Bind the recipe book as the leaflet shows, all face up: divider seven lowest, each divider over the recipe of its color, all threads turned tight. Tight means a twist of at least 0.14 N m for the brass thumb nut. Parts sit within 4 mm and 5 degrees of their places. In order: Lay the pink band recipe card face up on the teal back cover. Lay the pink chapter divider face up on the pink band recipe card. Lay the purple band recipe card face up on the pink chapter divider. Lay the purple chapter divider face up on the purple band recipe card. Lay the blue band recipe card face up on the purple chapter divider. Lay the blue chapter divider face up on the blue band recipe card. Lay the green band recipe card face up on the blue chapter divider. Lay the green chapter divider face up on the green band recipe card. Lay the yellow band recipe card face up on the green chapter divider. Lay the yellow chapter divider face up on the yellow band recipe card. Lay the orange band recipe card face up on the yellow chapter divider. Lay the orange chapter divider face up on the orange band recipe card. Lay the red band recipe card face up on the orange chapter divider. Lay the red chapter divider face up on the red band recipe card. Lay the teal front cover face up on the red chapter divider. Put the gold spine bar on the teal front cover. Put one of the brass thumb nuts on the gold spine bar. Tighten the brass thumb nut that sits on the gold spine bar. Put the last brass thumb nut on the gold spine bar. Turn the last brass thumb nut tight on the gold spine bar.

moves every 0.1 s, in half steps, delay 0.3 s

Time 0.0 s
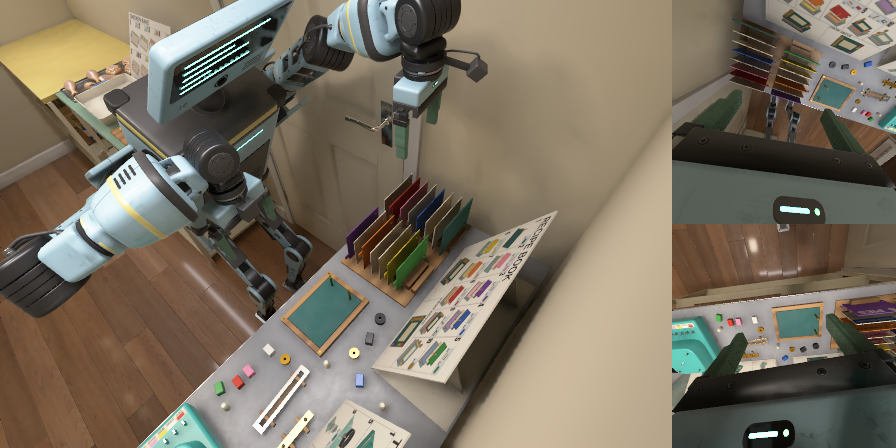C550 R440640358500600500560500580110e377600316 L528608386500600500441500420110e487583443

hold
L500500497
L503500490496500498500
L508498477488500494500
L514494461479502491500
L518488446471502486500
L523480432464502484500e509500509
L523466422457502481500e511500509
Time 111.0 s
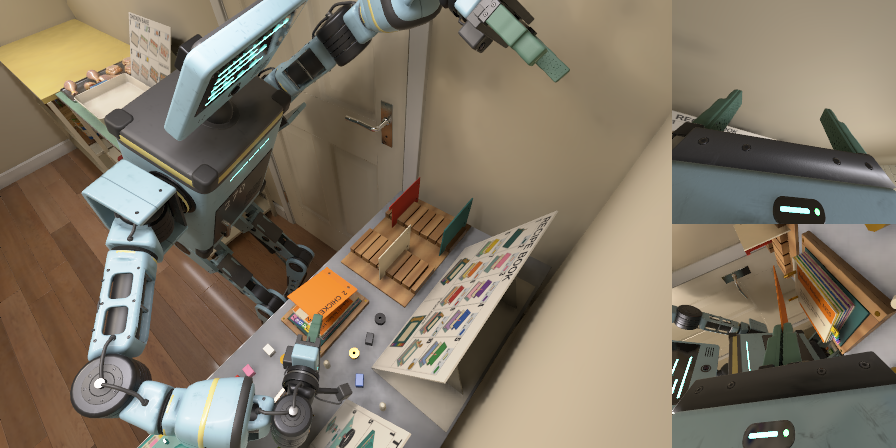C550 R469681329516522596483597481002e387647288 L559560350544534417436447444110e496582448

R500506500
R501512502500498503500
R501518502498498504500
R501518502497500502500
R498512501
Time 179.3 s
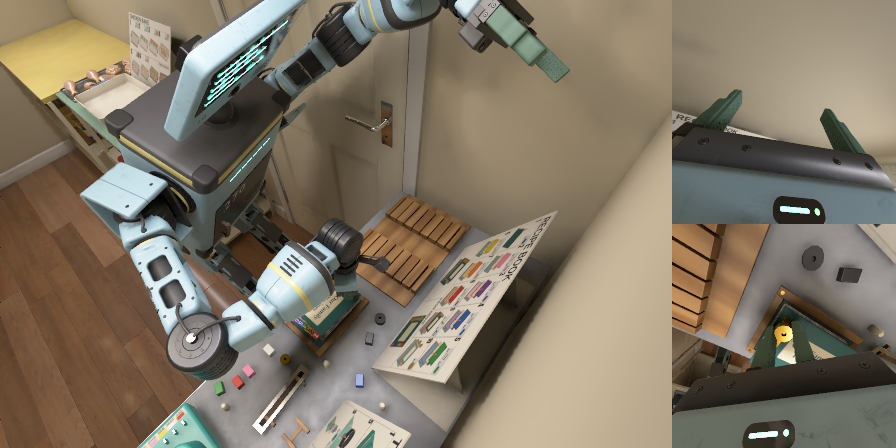C550 R486693350499600501491500400022e427641301 L559560351544534417436447444110e496582448

R502500499500608500500
R502500499500580500500
R502500499500548500500
R503500500500524500500
R501500502
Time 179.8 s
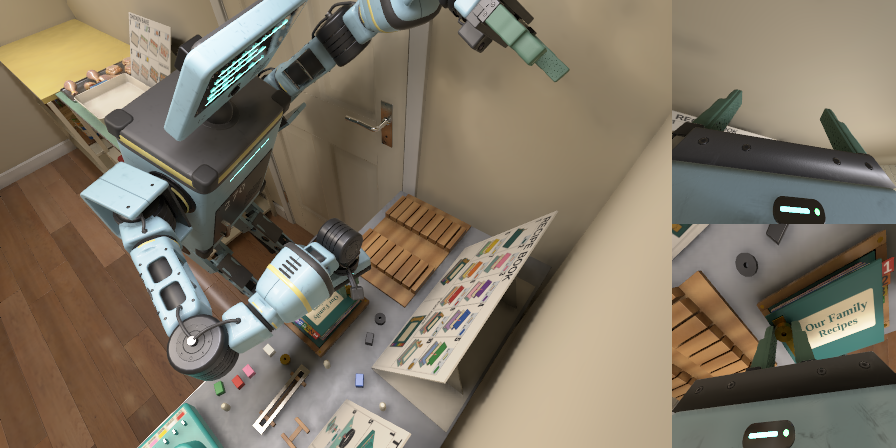C550 R486693350500600501410501457022e426643301 L559560351544534417436447444110e496582448

hold
hold
R501500502500502500512
hold
hold
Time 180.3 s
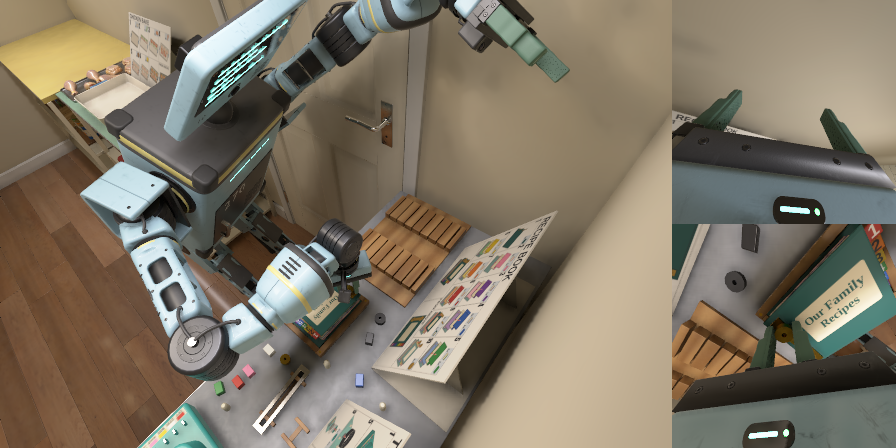C550 R486693350500600501403500478024e426643301 L559560350544534417436447444110e496582448

hold
R500488500
R500466500
R489460491500478500500
R469478473500440500500
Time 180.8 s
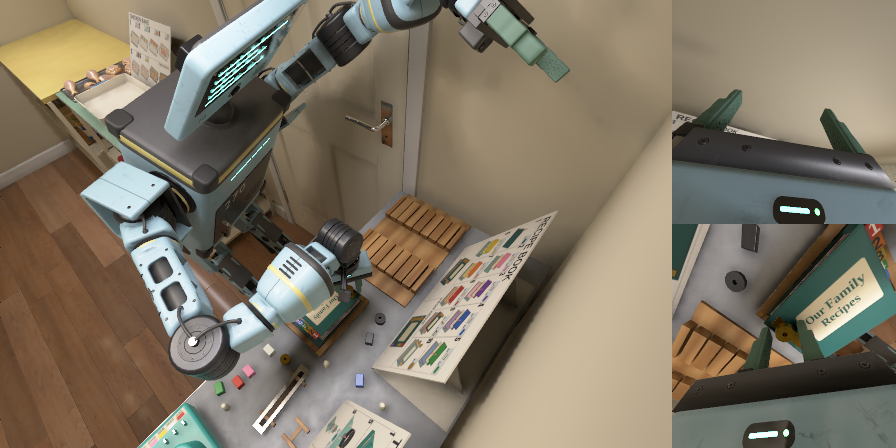C550 R486693350500600501402500479036e426643301 L559560351544534417436447444110e496582448

R455494461502416499500
R450498457502408499500
R451498459500406500500e443488472
R451498462499404498500
R449496460499406498500
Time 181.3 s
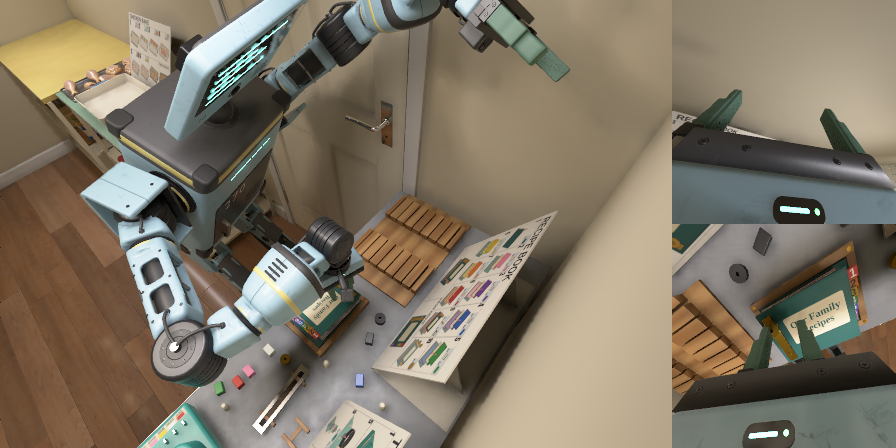C550 R480687345500600501417501444036e420640297 L559560351544534417436447444110e496582448

R450496457500406500500
R453498458500406500500
R451498459500406500500
R449498460500406500500e435488488
R451498459500404500500e434486490
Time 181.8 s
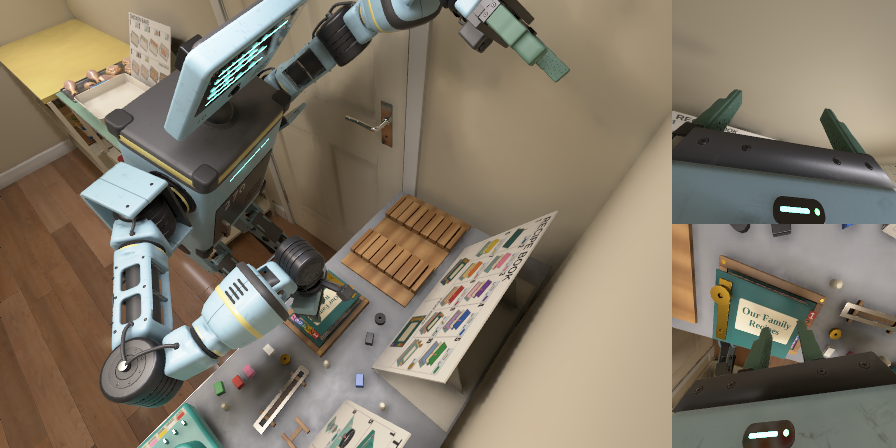C550 R467686334500600501491501400036e404638290 L559560351544534417436447444110e496582448

R451498459500404500500e431490493
R451500459500406500500e434494498
R456510462500406500500e441496500
R462522468500406500500
R472536478500406500500
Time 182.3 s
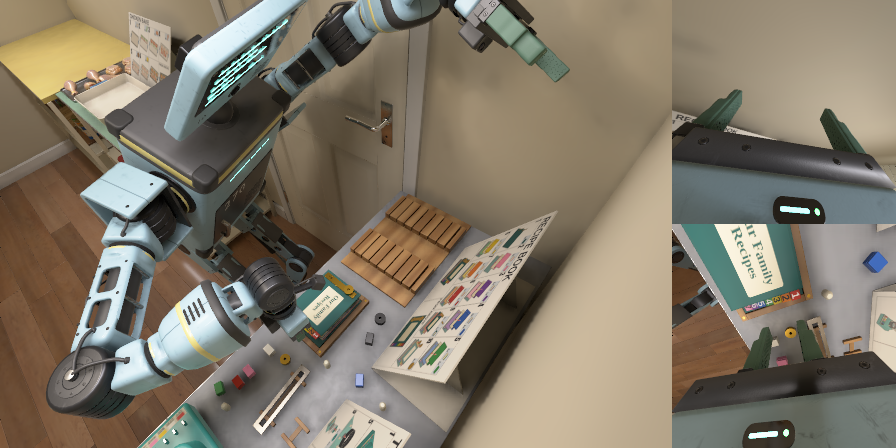C550 R453685323500600501572500430036e385636287 L559560351544534417436447444110e496582448

R487546489500406500500
R498550497499406498500
R500546500499404498500
R498540501500426500500
R500536500500464500500e503506500
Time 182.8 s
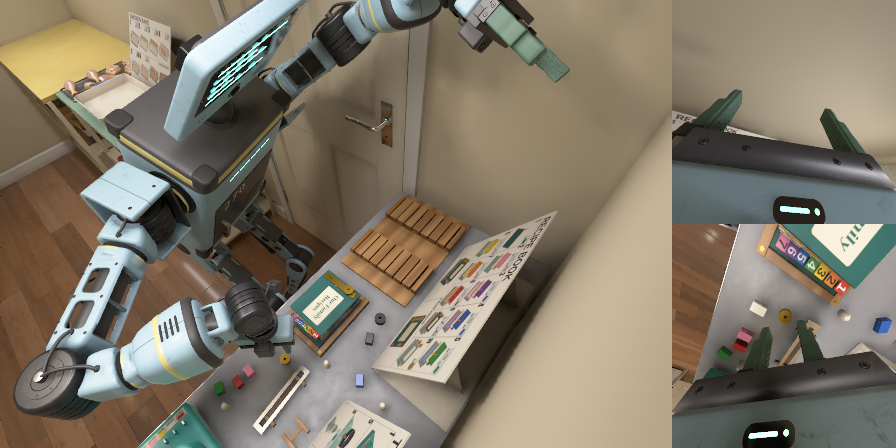C550 R445693315500600500599500511036e373637287 L559560351544534417436447444110e496582448

R500526500e503502500
Re503500500
hold
hold
hold
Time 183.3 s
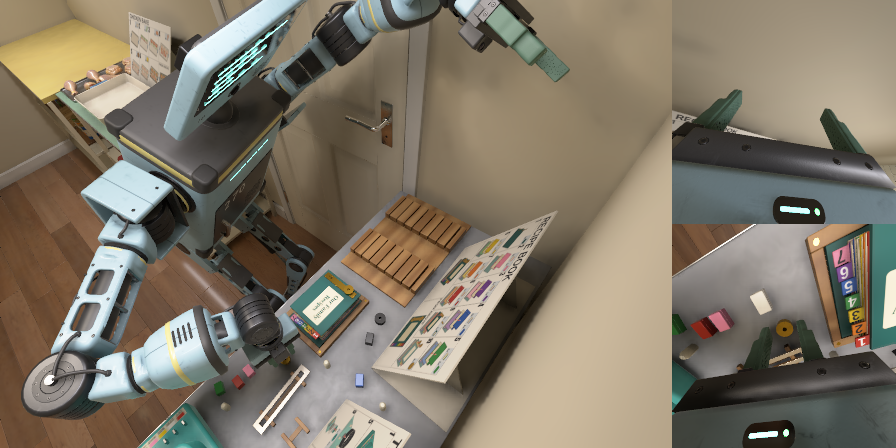C550 R445703315500600500581500559036e374639287 L559560351544534417436447444110e496582448

R502512496
R504522495501502502500
R503520498
R502510499500500500464
hold
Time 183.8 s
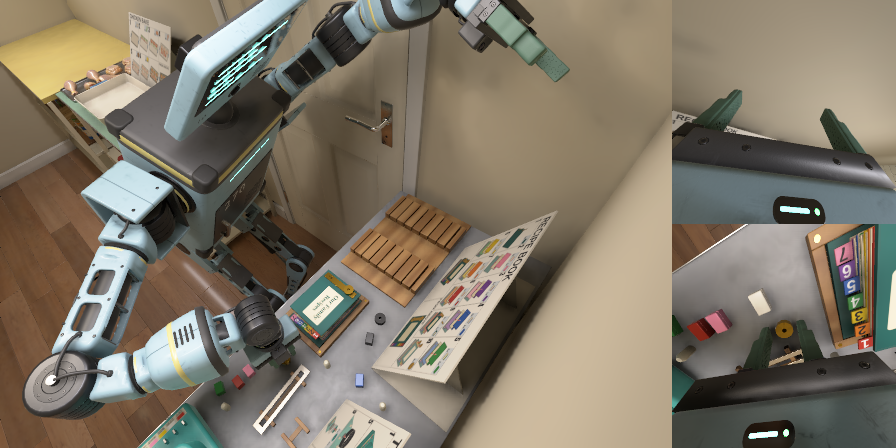C550 R445705315500600500581500559036e374640287 L559560351544534417436447444110e496582448

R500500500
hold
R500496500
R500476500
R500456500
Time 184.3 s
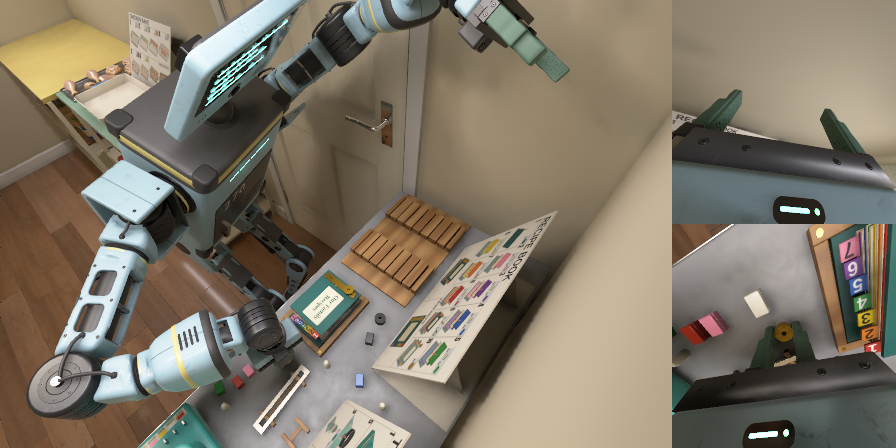C550 R445707315499600500581500558024e374641287 L559560351544534417436447444110e496582448

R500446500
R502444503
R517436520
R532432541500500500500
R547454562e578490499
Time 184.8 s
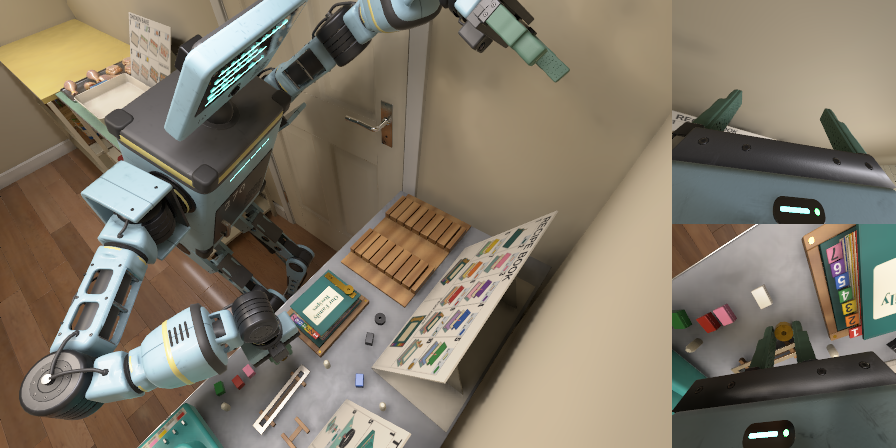C550 R445697315500600500581500558025e374638287 L559560351544534417436447444110e496582448

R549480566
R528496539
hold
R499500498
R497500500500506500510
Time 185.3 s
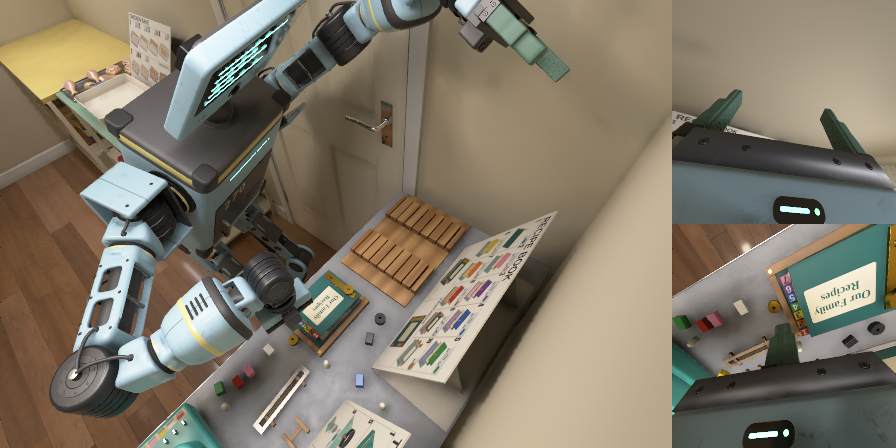C550 R455686328500600500581500558000e388636287 L559560351544534417436447444110e496582448

R494504499497538500509
R490510497496572501510
R488512496494588502500 L500500500
R487512495493592500514
R487510495493592500500e498500501
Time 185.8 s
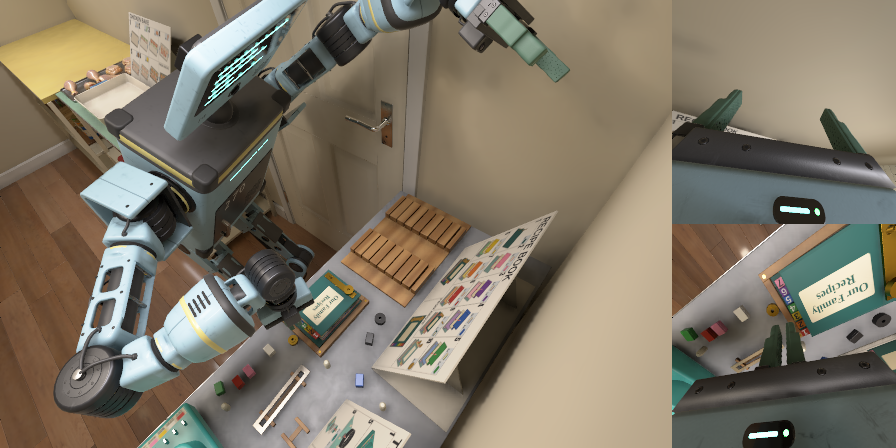C550 R454686328500600499591501541008e390636287 L559560351544534417436447444110e496582448

R487510495493592500508e497498500
R488514496493592500500e497502500
R486520498496586501500
R492534499496558501500
R496548501498528501500
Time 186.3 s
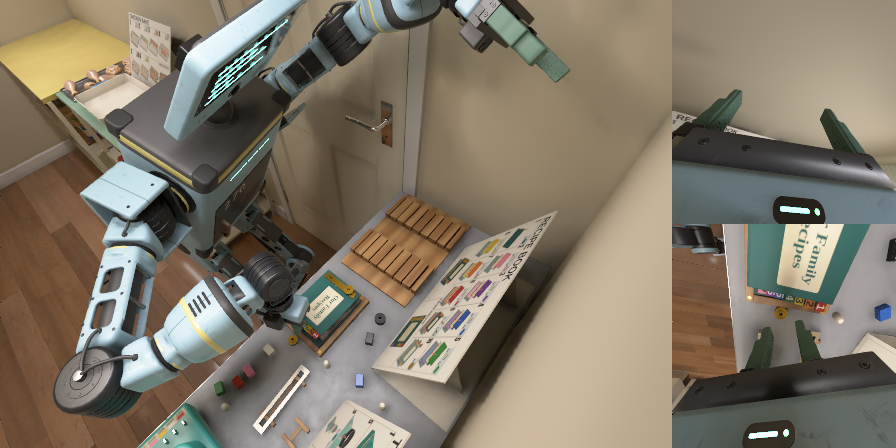C550 R451689327496600494591501458032e389637287 L559560351544534417436447444110e496582448

R500552500
R499548498
R500530500
hold
hold
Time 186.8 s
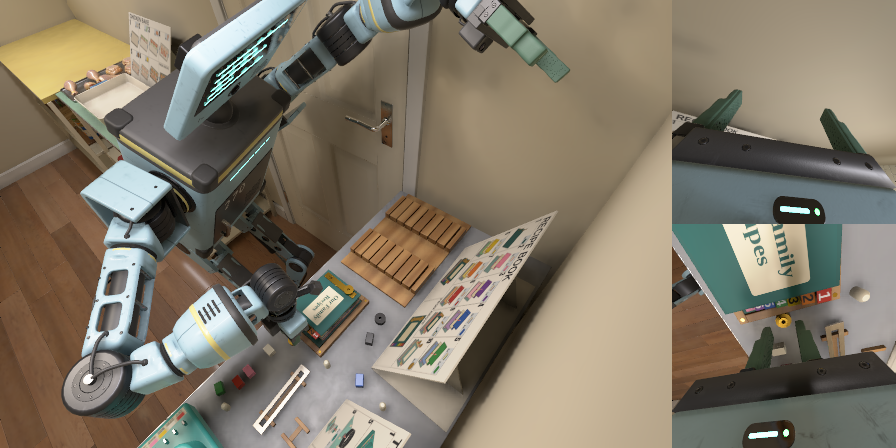C550 R449700326493600494569501428032e388642288 L559560351544534417436447444110e496582449

hold
R500508500499500498500
R500516500
R497518500
R499516498
R500512500
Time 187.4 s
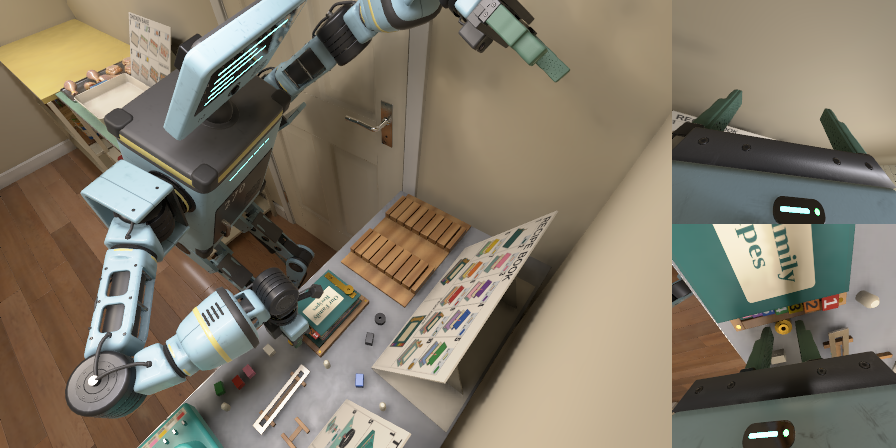C550 R449704326494600494570500428032e388643288 L559560351544534417436447444110e496582449

R501508502500500500468
hold
hold
hold
R500498500
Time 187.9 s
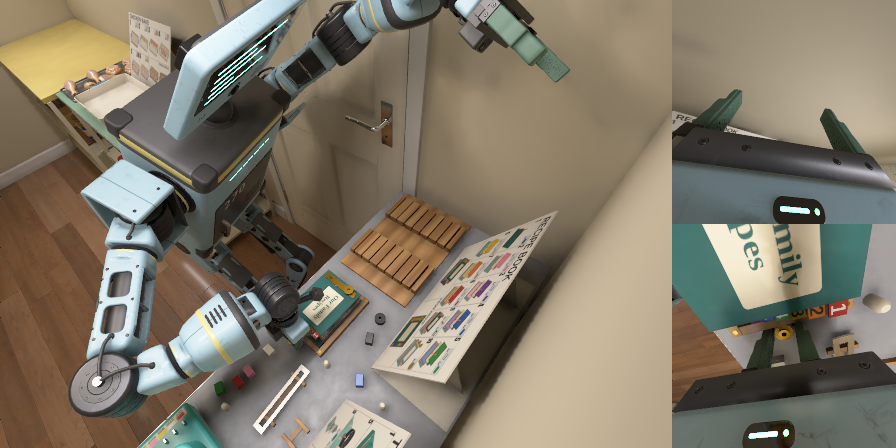C550 R449707326494600494570500428024e388645288 L559560351544534417436447444110e496582449

R500476500502500499500
R502450499503500498500
R500438500504500495500
R501440502507500493500
R506450508516500484500
R512462514524498475500
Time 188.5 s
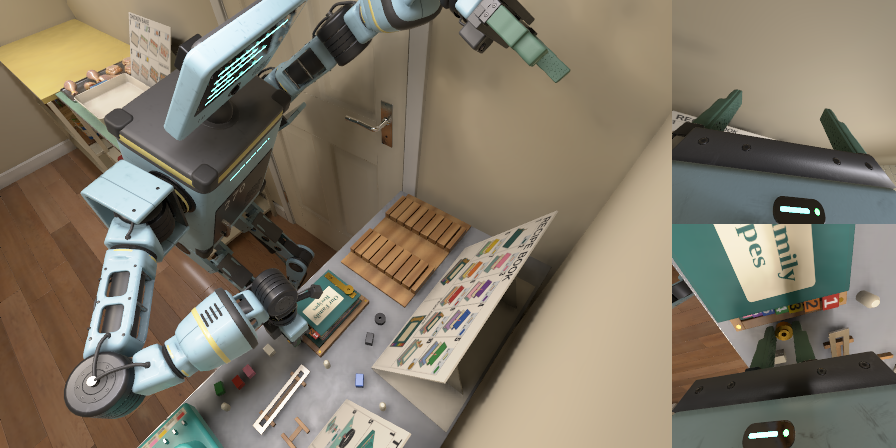C550 R449702326495600495570500428023e387643288 L559560351544534417436447444110e496582449

R513472515529498472500
R516478516532498470500
R516478516532498470500
R514480517531496468500
R516484518531498468500
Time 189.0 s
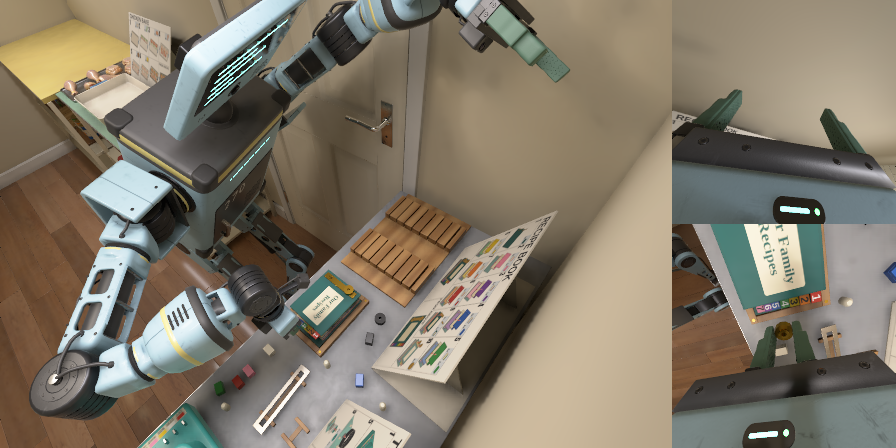C550 R451690329512599511570500429023e376638287 L559560351544534417436447444110e496582449

R516488518532498470500
R517496520532498470500
R518502519532500470500
R518504519531502471500
R518506519531502471500
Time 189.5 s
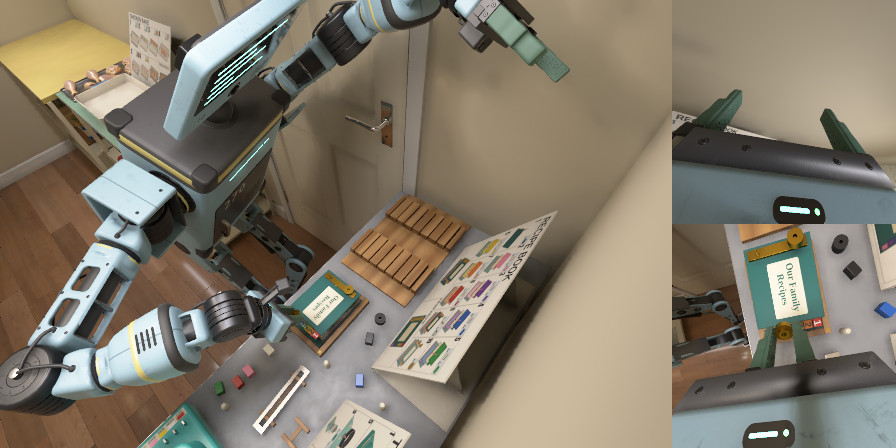C550 R455685333538584540572500431023e361636289 L559560351544534417436447444110e496582449

R517504520531500468500
R516504516531500468500
R516504516531500471500
R517504517531500471500
R517504517531500468500
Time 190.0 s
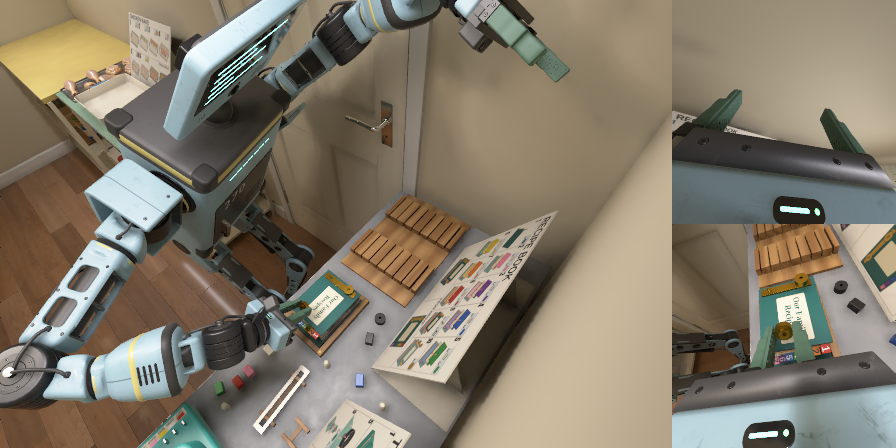C550 R460686339558555560572500431023e355637291 L559560351544534417436447444110e496582449

R515502514530500469500
R509500509519502482500
R502498503
R500496500500500497500
R500498500
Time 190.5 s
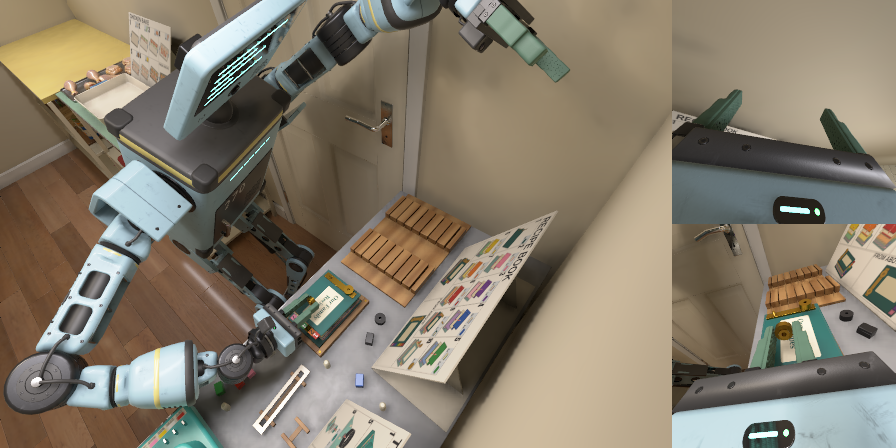C550 R464687343568518571572500431023e358646291 L559560351544534417436447444110e496582449

hold
hold
R500508500
R500514500
R500518500
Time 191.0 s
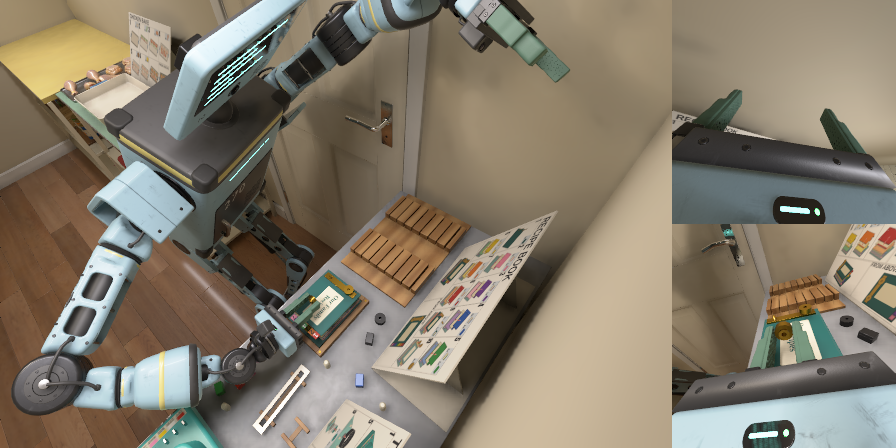C550 R465687343569514571572500430023e358647291 L559560351544534417436447444110e496582449

R500516500
R500512500
R500506500
R500504500
hold
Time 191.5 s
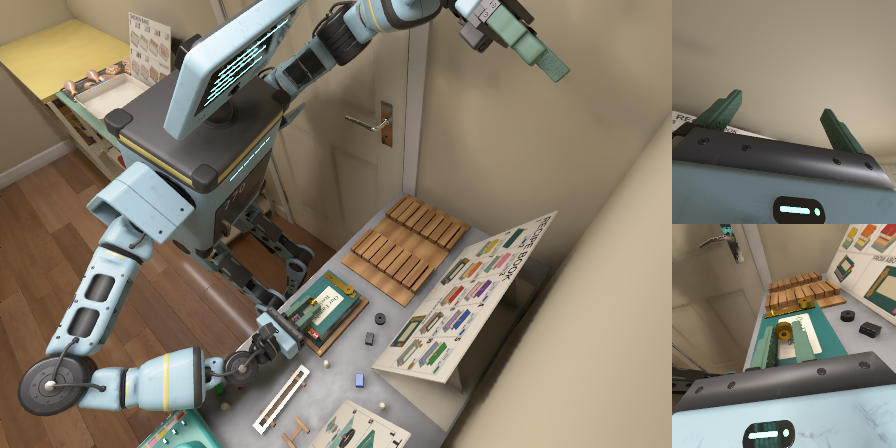C550 R465691343569514571572500430023e359649292 L559560351544534417436447444110e496582449

hold
R500500500500500500521
hold
hold
hold
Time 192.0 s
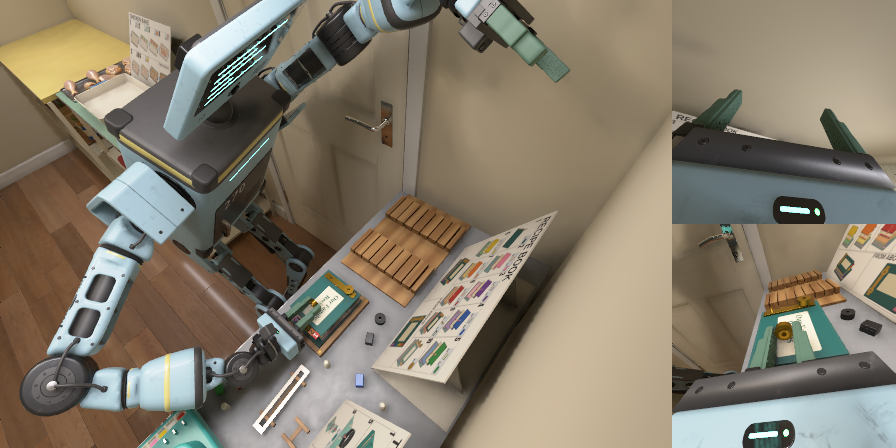C550 R465691343569514571572500430024e359650292 L559560351544534417436447444110e496582449

R500500500500500503500
R498500501491500511500
R500498500481498518500
R500496500478500521500
R500496500478500521500
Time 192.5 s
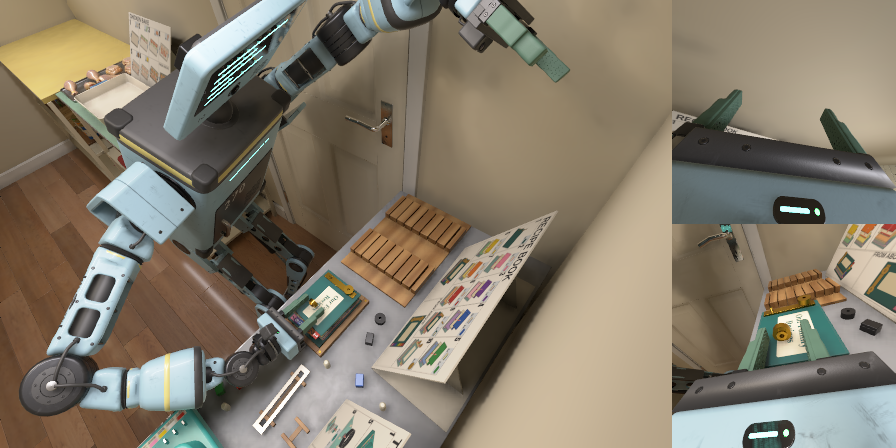C550 R465692343569516571572501430044e359650292 L559560351544534417436447444110e496582449

R499496498479500522500
R499496498477500523500
R500500500474500526500e519474492
R501504502471500528500
R503506500469500529500
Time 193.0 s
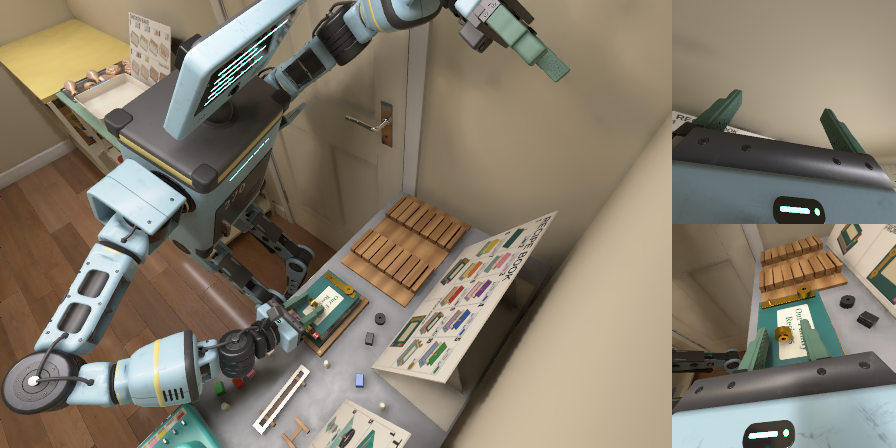C550 R465690343563542565572501431044e359642290 L559560351544534417436447444110e496582449

R502506499469500532500
R502504499467500533500
R502504499466502532500
R502504499468502530500
R500502500469500532500
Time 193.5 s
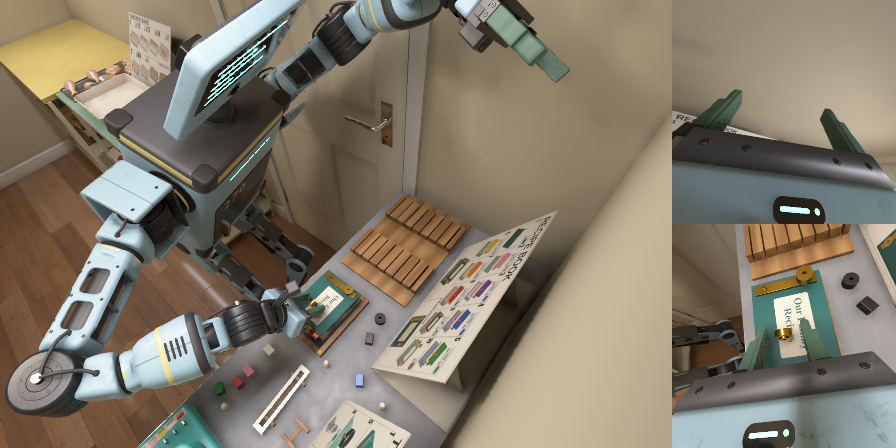C550 R465691344547573550572501431044e367638288 L559560351544534417436447444110e496582449

R500500497467500533500
R499500498466500532500e591480507
R499500498468500530500
R499498498469500532500
R497496500467500533500
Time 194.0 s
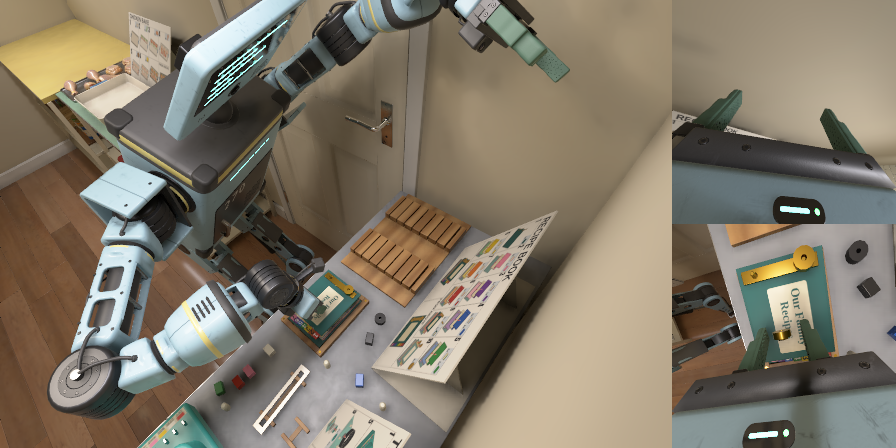C550 R465692343522595523571500430044e387636287 L559560351544534417436447444110e496582448

R499496498468500530500
R500496500478500521500
hold
hold
hold
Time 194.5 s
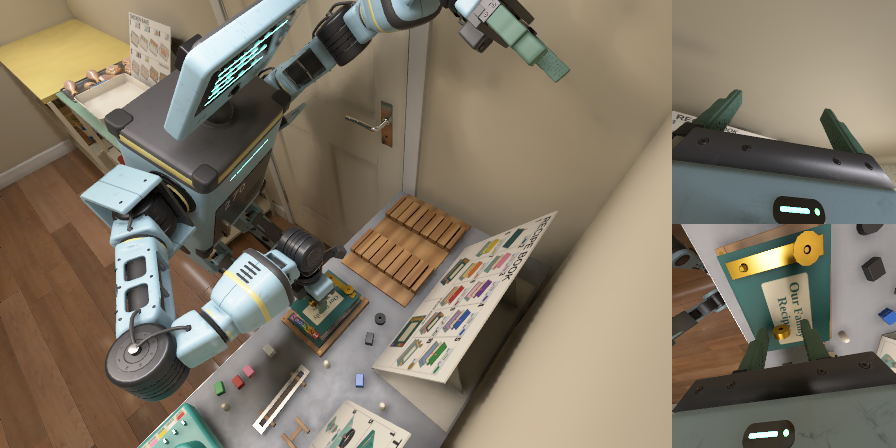C550 R465691343494600494571500430044e411631292 L559560351544534417436447444110e496582448

R500504500500498500500
R498508501
R497508502
R497508502500498500500
R498508501
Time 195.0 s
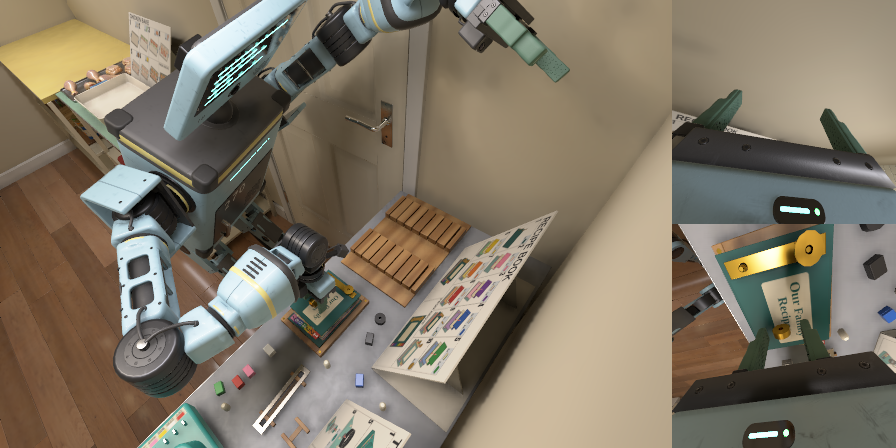C550 R465691343493599492572500430044e414630293 L559560351544534417436447444110e496582448

R500508503501498502460e503496500
R500504503501498502460
R500500500502500499460
R500500500502500499472
R500500500500500500500
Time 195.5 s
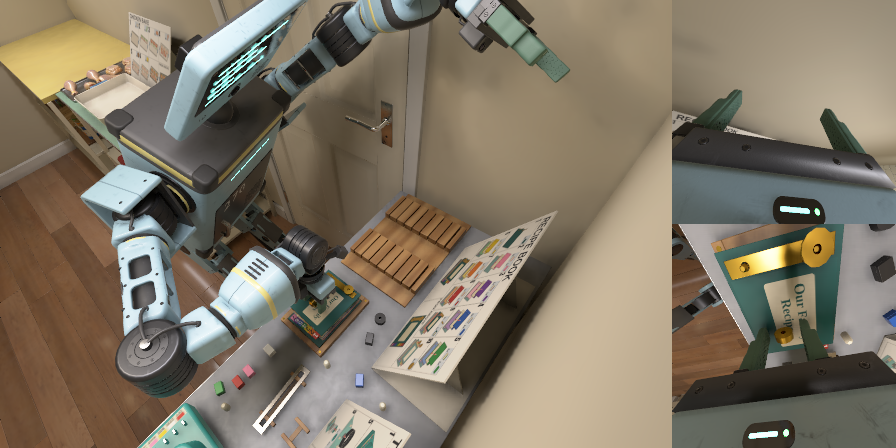C550 R464694344492599492573501431035e414631294 L559560351544534417436447444110e496582448

hold
R500498500502500499500
R500486500509500491500
R501476502517500483500
R501482502526500474500
